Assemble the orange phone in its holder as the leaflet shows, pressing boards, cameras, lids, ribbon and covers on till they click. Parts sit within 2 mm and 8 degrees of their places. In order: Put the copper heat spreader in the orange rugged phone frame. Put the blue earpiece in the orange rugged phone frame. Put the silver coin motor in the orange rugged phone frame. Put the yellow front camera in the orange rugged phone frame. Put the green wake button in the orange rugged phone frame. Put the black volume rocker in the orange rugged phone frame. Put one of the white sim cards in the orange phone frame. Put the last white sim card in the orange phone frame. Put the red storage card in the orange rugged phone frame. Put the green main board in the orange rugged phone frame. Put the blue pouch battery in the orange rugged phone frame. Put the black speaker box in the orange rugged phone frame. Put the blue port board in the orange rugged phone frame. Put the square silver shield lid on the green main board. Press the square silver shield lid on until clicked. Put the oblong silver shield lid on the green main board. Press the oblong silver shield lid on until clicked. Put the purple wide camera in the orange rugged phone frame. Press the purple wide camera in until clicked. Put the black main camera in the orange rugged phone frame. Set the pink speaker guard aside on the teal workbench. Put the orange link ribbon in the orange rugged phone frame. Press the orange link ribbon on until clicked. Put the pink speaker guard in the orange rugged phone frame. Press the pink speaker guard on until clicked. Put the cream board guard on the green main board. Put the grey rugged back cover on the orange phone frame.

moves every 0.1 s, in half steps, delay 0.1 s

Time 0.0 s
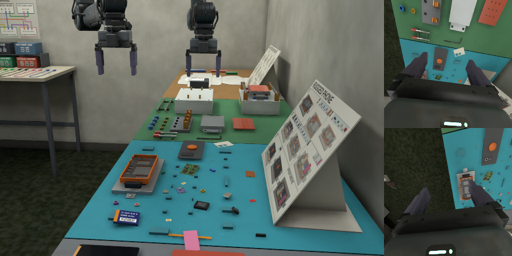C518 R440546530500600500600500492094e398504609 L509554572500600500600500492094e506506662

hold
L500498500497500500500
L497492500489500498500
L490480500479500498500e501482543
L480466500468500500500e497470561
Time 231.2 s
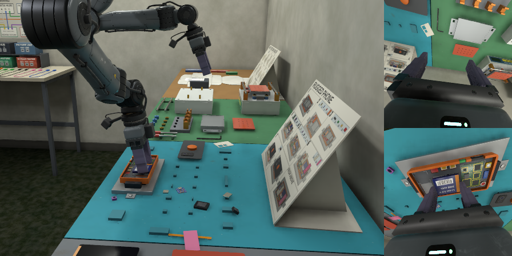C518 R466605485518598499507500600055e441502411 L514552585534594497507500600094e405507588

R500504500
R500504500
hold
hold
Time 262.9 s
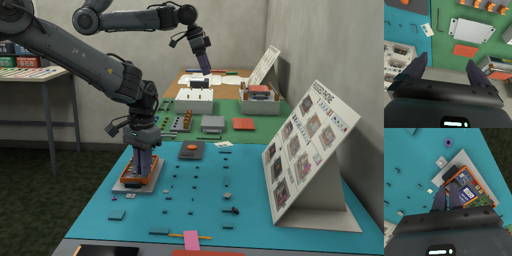C518 R469602469500600501431499572012e410501422 L514552585534594497507500600094e405507588

R552502483500584500500
R547502483498578501500
R542502487498566501500
R530502491500546500500
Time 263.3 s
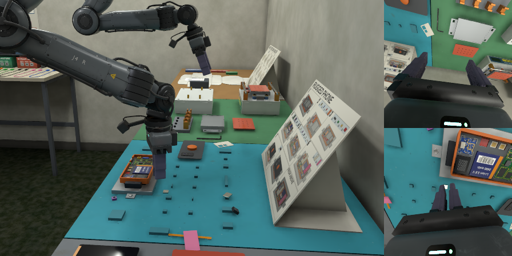C518 R479603465500600501479499598012e406507436 L514552585534594497507500600094e405507588

R518500494499524498500
R508500497499510498500
hold
R500500500
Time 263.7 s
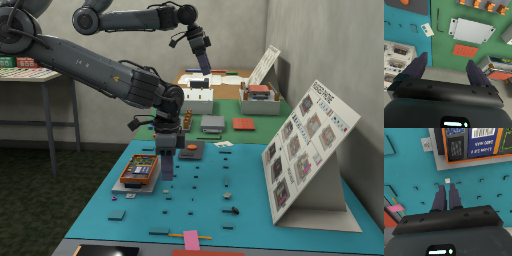C518 R483603464500600501503499600012e406509443 L514552585534594497507500600094e405507588

R500500500500500500500
hold
R500506500500500500509
R500514500
R500526500
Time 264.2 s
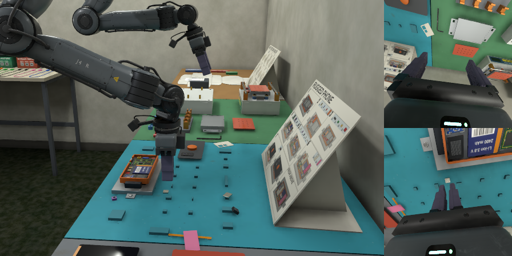C518 R483604464500600501503499600012e406509443 L514552585534594497507500600094e405507588

R500536500
R499536498
R500526500
R500518500
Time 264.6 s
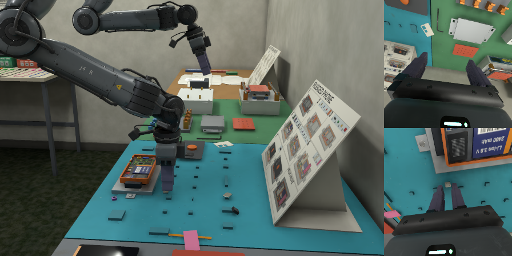C518 R483611464500600501503499600021e410511441 L514552585534594497507500600094e405507588

R500512500
R500506500
hold
hold
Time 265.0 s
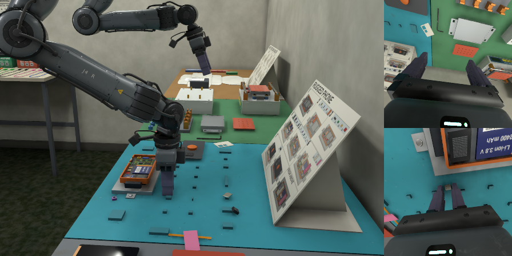C518 R483613464500600501503499600021e411511441 L514552585534594497507500600094e405507588

R500500500500500500496
hold
hold
R500500500500500500496
hold
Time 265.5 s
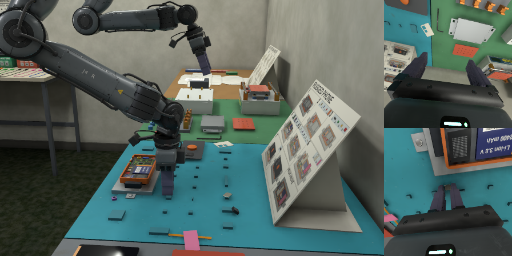C518 R483613464500600501503499600014e411511441 L514552585534594497507500600094e405507588

R500500500500500500497
hold
R500500500500500500497
R500500500500500500497
R501500502500500500497
R501496502500500500497
R500490500500500500497
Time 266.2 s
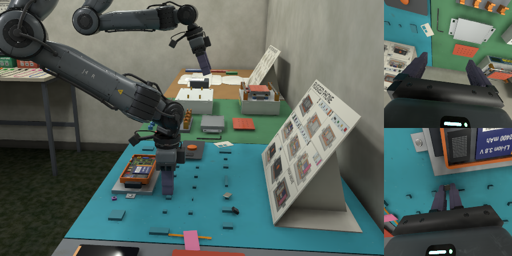C518 R483613464500600501503499600013e411511441 L514552585534594497507500600094e405507588

R499480498500500500497
R500466500500500500497
R498460504500500500506
R494460509
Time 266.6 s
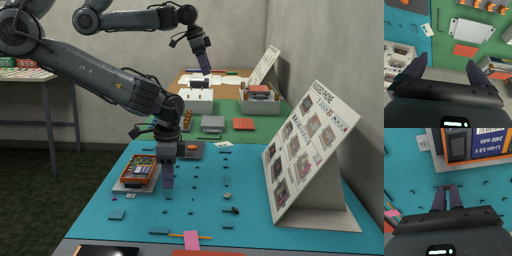C518 R483606464500600501503499600013e407510442 L514552585534594497507500600094e405507588

R483470527
R465482554498502501500
R454494580500504500500
R444498594500504500500
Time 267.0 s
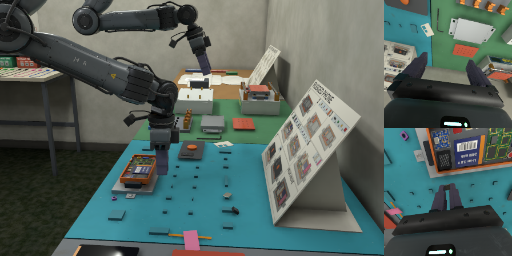C518 R478602473500600500504500600013e404508441 L514552585534594497507500600094e405507588

R441500599500504500500
R439502597
R446504586500502500500
R456506569
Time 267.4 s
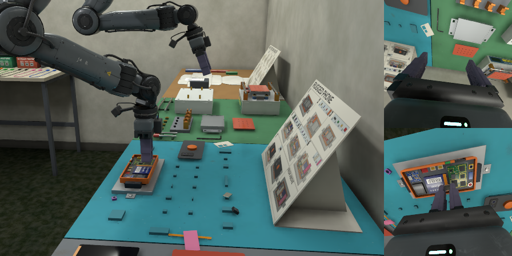C518 R464602496500600500507500600013e413508432 L514552585534594498507500600094e405507588

R471506545503502500500
R486506522
hold
R501502502500500500500
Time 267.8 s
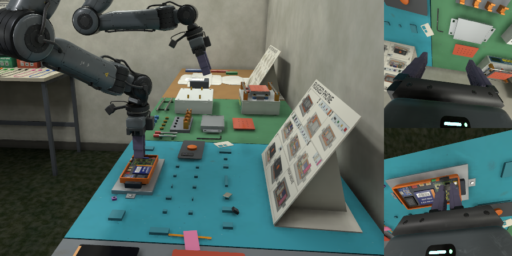C518 R460603502500600501508499600013e415510434 L514552585534594497507500600094e405507588

hold
hold
hold
R499500498498500501500
R499502498498500504500
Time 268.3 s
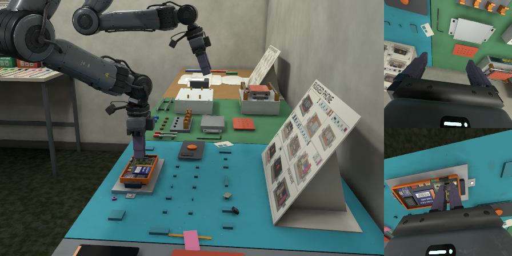C518 R459604502500600500508500600013e415510434 L514552585534594497507500600094e405507588

R498502501
R498502501500500503500
R500504500
R500506500
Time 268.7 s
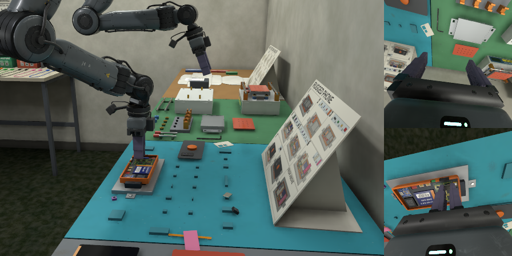C518 R459604502498600500508501600013e414511435 L514552585534594497507500600094e405507588

R498506501
R500506500
hold
R500502500
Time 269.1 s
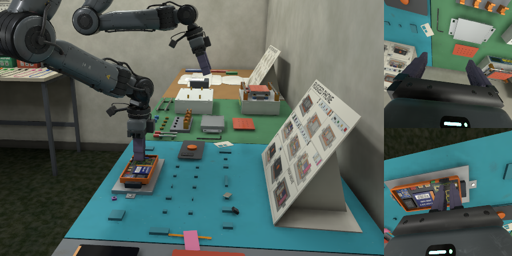C518 R459606502498600500508501600013e414511436 L514552585534594497507500600094e405507588

hold
hold
hold
R500500500500500500510
R500500500500500500503
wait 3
R500496500
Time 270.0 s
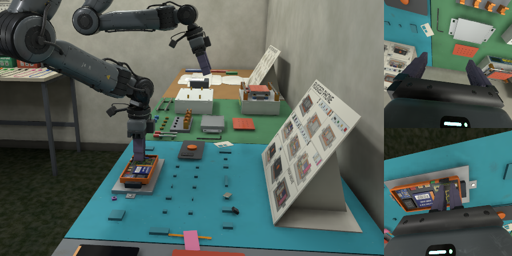C518 R459606502498600500508501600016e414511436 L514552585534594497507500600094e405507588

R500494500500498500500
hold
R500496500500492500500
R500498500500480500500
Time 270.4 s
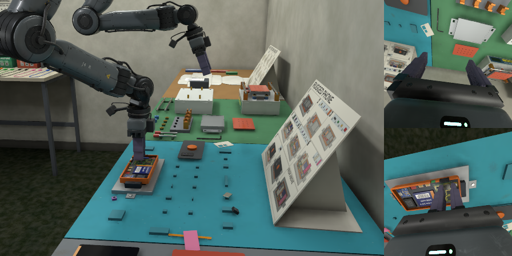C518 R459605502498600500506501600016e415511435 L514552585534594497507500600094e405507588

R503500500502460499500
R504500499503440500500
R504500499503428500500e541500471
R504500499502422499500
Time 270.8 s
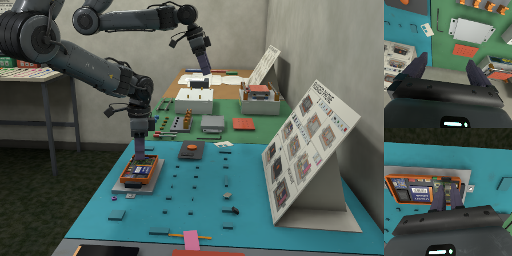C518 R460605502498600500471499596016e421511430 L514552585534594497507500600094e405507588

R506500498502418499500
R503500500502416499500
R503500500502418499500
R503500498500420500500
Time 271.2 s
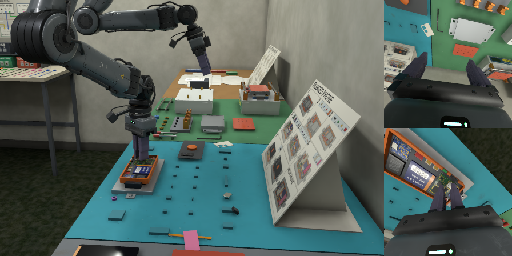C518 R461605502499600500420499560016e433511425 L514552585534594498507500600094e405507588

R503500500500428500500
R503500500500442500500
R502500499500460500500
R500500500501478502500
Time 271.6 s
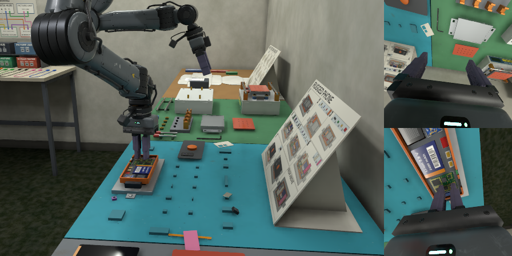C518 R461604502500600500401500515016e441511423 L514552585534594498507500600094e405507588

R500504500501492502500
R500506500
R500508500
R500510500
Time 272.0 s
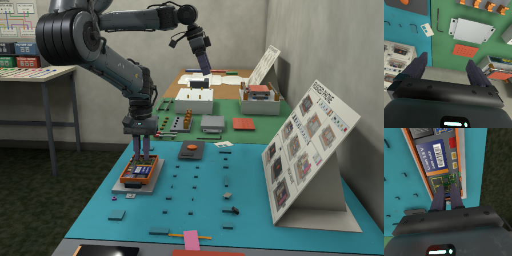C518 R461605502499600500400499508016e441511423 L514552585534594497507500600094e405507588

R500512500
R500512500
hold
hold
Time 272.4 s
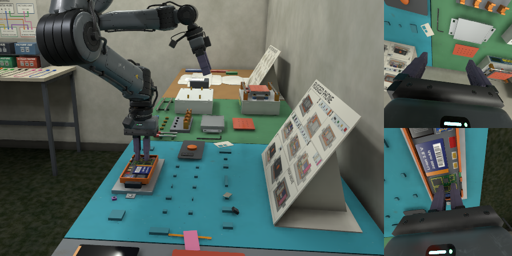C518 R461606502499600500400499508016e441511424 L514552585534594497507500600094e405506588

hold
R500504500
R500500500
R500496500
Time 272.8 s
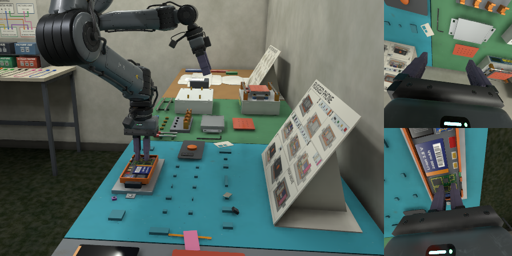C518 R461606502499600500400499508016e441511424 L514552585534594497507500600094e405507588

R500494500
hold
hold
hold
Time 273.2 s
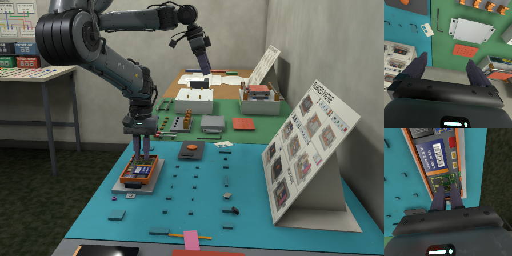C518 R461605502499600500400499508016e441511423 L514552585534594497507500600094e405507588

R502494499500500500508
R502488499
R503484498
R510482493500502500500
R530488476500508500500
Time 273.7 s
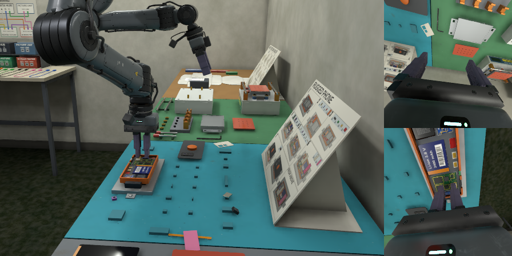C518 R462602501499600500400499508024e439510422 L514552585534594497507500600094e405507588

R553498460500512500500
R577504443500518500500
R593504431500522500500
R601502425500524500500
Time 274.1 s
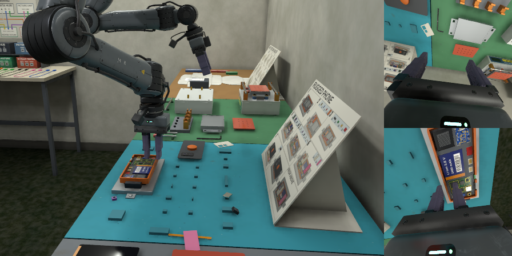C518 R476602491499600500402499519024e434510423 L514552585534594497507500600094e405507588

R603504421499526498500
R606504422499526498500
R608504420500526500500
R605502423500526500500
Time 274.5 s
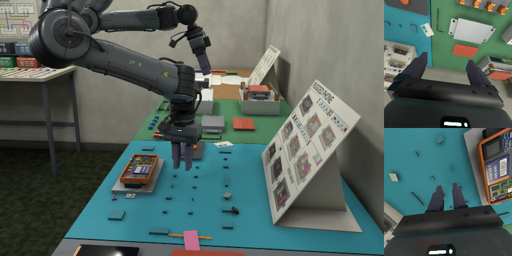C518 R496602477500600500407500536024e437512426 L514552585534594497507500600094e405507588

R600502426500524500500
R583502438498520501500
R564502452498514501500
R537502473499510498500
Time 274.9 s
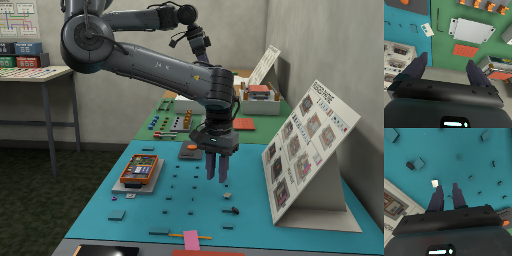C518 R519603460499600500415499553024e451514430 L514552585534594497507500600094e405507588

R517500486
R505500494
R503500498500500500500
hold
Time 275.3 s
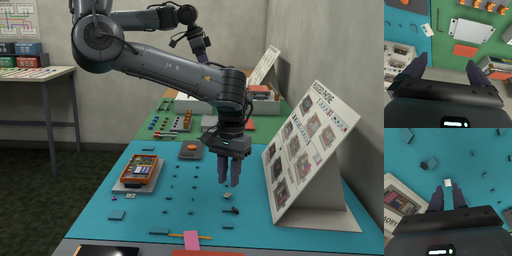C518 R523603457500600500417500555024e452514430 L514552585534594497507500600094e405507588

R498500501
hold
hold
R500508500
R500516500
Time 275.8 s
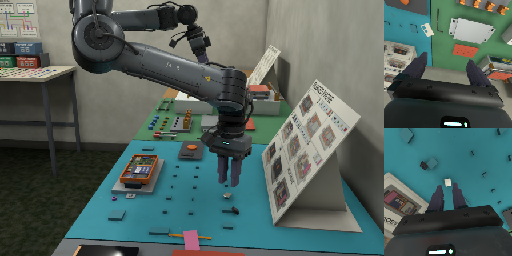C518 R523604457500600500417500555024e453514430 L514552585534594497507500600094e405507588

R500524500
R500528500
R500526500
R502520499
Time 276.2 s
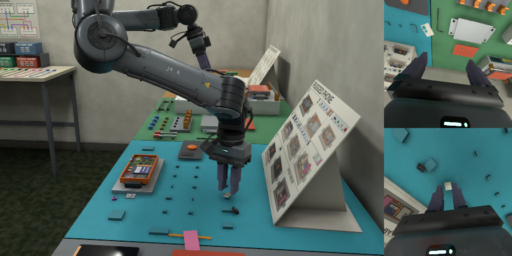C518 R523609457499600500417499555024e454514430 L514552585534594497507500600094e405507588

R502512499
R500508500
hold
hold
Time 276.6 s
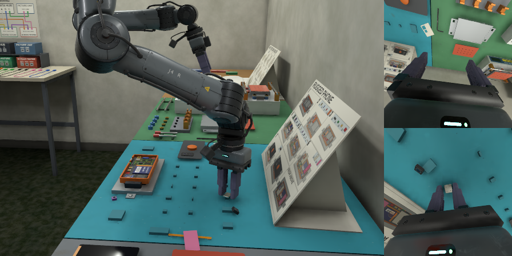C518 R523611457500600500417500555024e454514431 L514552585534594497507500600094e405507588

hold
hold
R500500500500500500496
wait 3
R500500500500500500496
R500500500500500500496
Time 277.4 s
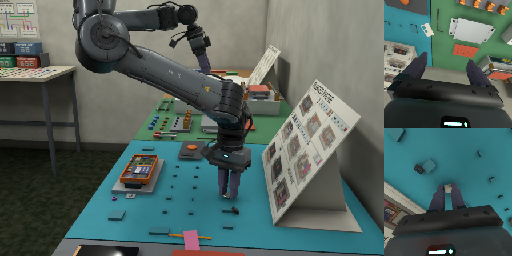C518 R523611457500600500417500555020e454514430 L514552585534594497507500600094e405507588

R500500500500500500496
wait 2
R500500500500500500496
R500496500
R500490500
R500482500
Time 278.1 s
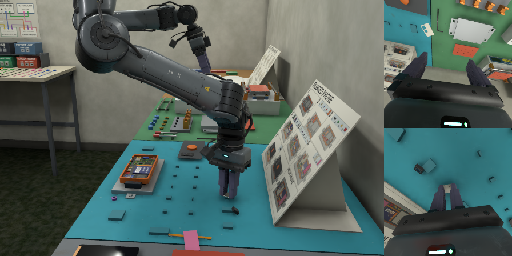C518 R523611457500600500417500555016e454514430 L514552585534594497507500600094e405507588

R499472498
R498466501500502500500
R493466505500504500500
R477476516500512500500
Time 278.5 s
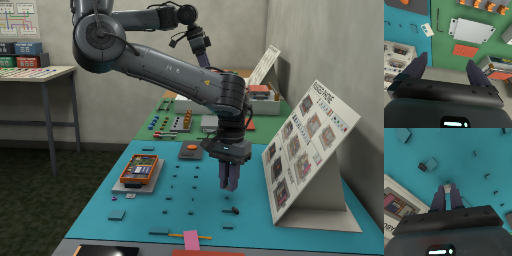C518 R523604457500600500417500556016e452514430 L514552585534594497507500600094e405507588

R456488531501522502500
R433496548501536502500
R414500562498548501500
R401502571498554501500
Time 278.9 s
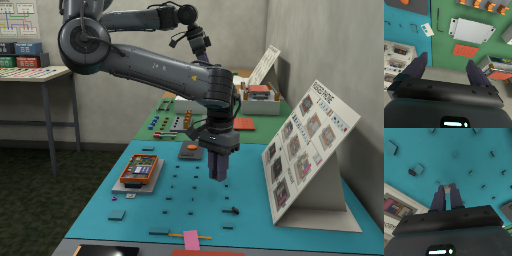C518 R511602465500600501431499573016e438516435 L514552585534594497507500600094e405507588

R397500576500556500500
R396500574500556497500
R396500574499556498500
R401500571500554500500
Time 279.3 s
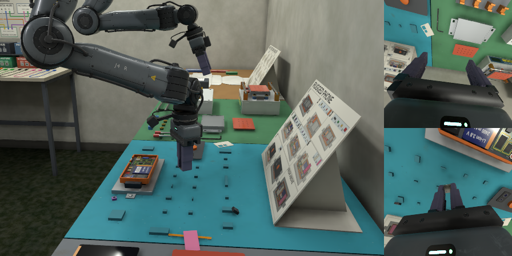C518 R488602481500600500468500595016e420512434 L514552585534594497507500600094e405507588

R408500568502552499500
R424504555502542499500
R445506537500530500500
R471508521500518500500
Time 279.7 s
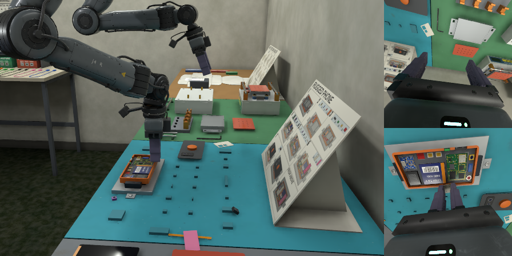C518 R469602494500600500502500600016e418509430 L514552585534594497507500600094e405507588

R489508508
hold
hold
R501500502
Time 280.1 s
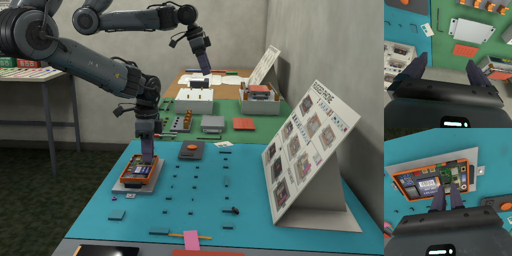C518 R467603496500600500508500600016e418509430 L514552585534594497507500600094e405507588

hold
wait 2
R500502500
R500506500
R500508500e506502498
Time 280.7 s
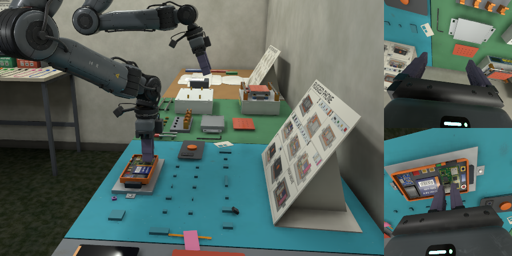C518 R467604496500600500508500600016e418510430 L514552585534594497507500600094e405507588

R500508500e506502498
R500508500e503502500
R498506501e501502502
R500504500
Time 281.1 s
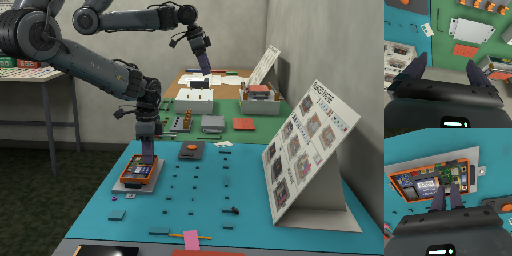C518 R467606496500600500508500600016e419510430 L514552585534594497507500600094e405507588

hold
hold
R500500500500500500510
R500500500500500500503
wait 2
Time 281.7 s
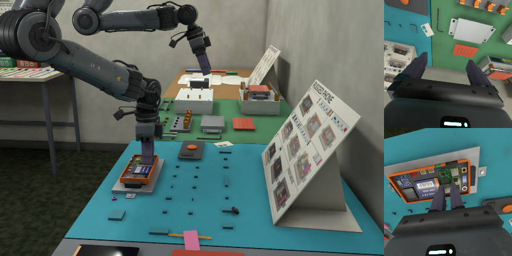C518 R467606496500600500508500600016e419510430 L514552585534594497507500600094e405507588

hold
R500498500
R500496500
R500494500
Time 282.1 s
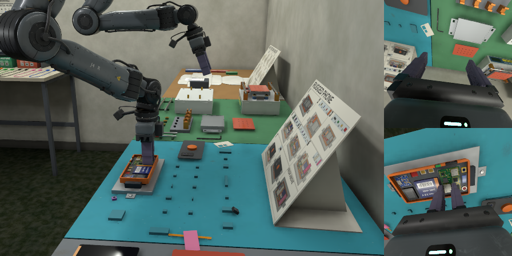C518 R467606496500600500508500600019e419510430 L514552585534594497507500600094e405507588

R500494503
R501496512
R504498519
R504502517
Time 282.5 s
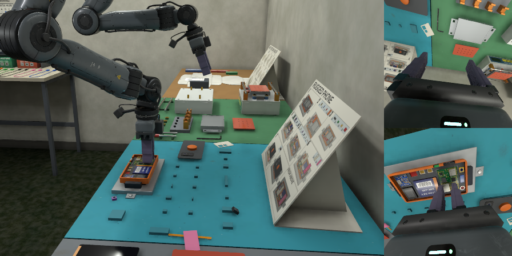C518 R467605498500600501508499600019e420511431 L514552585534594497507500600094e405507588

R501504509
R500506503
R500508503
R501508502
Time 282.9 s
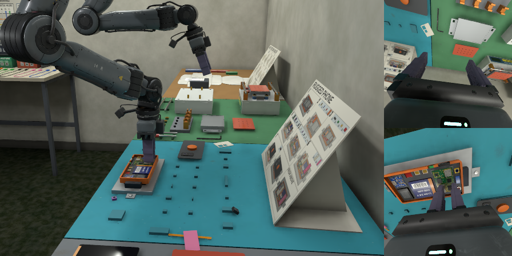C518 R467605500500600500508500600020e421511432 L514552585534594497507500600094e405507588

R500512500
hold
R500512500
hold
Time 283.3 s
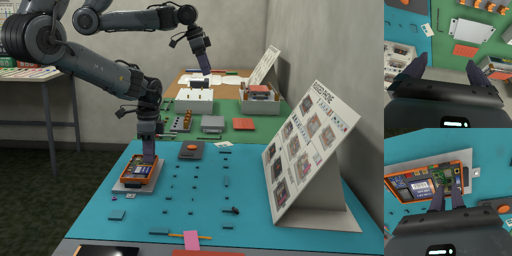C518 R467606499500600500508500600020e421512432 L514552585534594497507500600094e405507588

hold
R501506502
R501502502
R501498502
R501494502
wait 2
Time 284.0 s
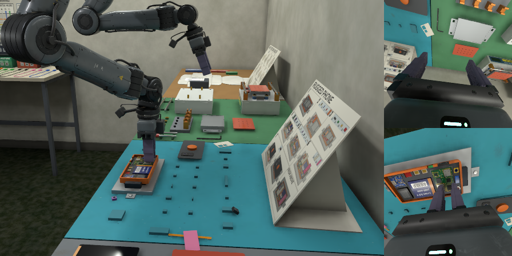C518 R467605500500600500508500600019e421512432 L514552585534594497507500600094e405507588

hold
R500494500
R499488498
R498484494
R494484485500496500500
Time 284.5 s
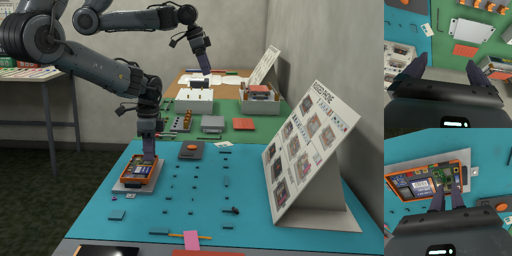C518 R467603499500600501508499600019e420511431 L514552585534594497507500600094e405507588

R484490457500488500500
R473498431500480500500
R465504410500474500500
R461506400500472500500e488442425
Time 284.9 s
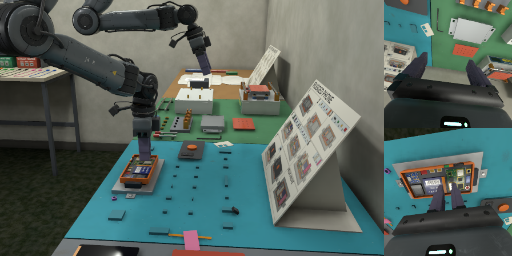C518 R463601488500600501497499600019e415503421 L514552585534594497507500600094e405507588

R459504394500470500500
R459504394500470500500
R461504405500472500500
R466504418500476500500
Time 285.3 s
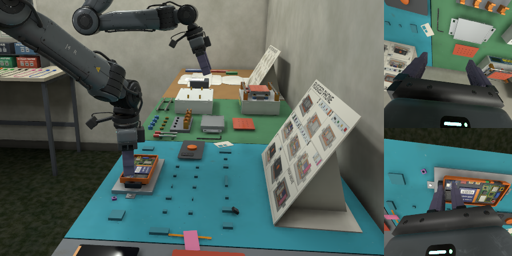C518 R454602465500600500474500597019e416489405 L514552585534594497507500600094e405507588

R478504445500484500500
R489502471500492500500
R496500491
hold
